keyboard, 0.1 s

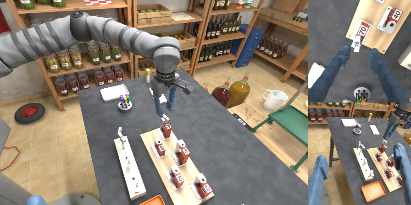R -182 254 38, 8 41 91, 90 -42 11, 124. L 71 479 458, 8 100 1, -76 7 -64, 36. Camera 1510, 4 69 72, 100 -6 0

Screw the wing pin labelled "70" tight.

L> a7 r7 i1 l4
